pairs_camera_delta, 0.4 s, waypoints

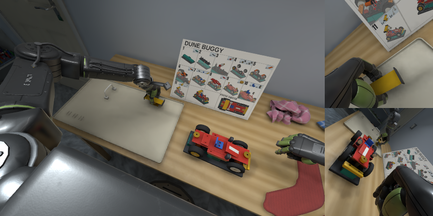R 430 162 516, -11 31 94, -81 -58 10, 0, tips 21 44 80, 17 48 125, 6 43 75, -10 40 66, -22 39 60. L -43 -41 739, -8 73 68, -36 62 -70, 22, tips 15 -27 124, 24 -65 125, 6 -63 125, -10 -40 63, -21 -39 57. Base. Head 22 55. Camera 623, 0 -58 -82

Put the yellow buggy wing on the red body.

R: position x=+1 y=+0 z=+0 rotation rx=+0.0 ry=+0.0 rz=+0.0 thumb thumb_x=+0 thumb_y=-1 thumb_z=-1 index index_x=+0 index_y=+0 index_z=+0 middle middle_x=+0 middle_y=+0 middle_z=+0 ring ring_x=+0 ring_y=+0 ring_z=+0 little little_x=+0 little_y=+0 little_z=+0 | L: position x=+1 y=-18 z=-26 rotation rx=+0.2 ry=+0.2 rz=-0.5 grip=-15 thumb thumb_x=+1 thumb_y=-8 thumb_z=-2 index index_x=-1 index_y=+4 index_z=-1 middle middle_x=+0 middle_y=+3 middle_z=-1 ring ring_x=+0 ring_y=+0 ring_z=-4 little little_x=+0 little_y=-1 little_z=-3 | base forward=+0 left=-1 turn_left=+0.0 | head pan=-0.7 tilt=-0.2
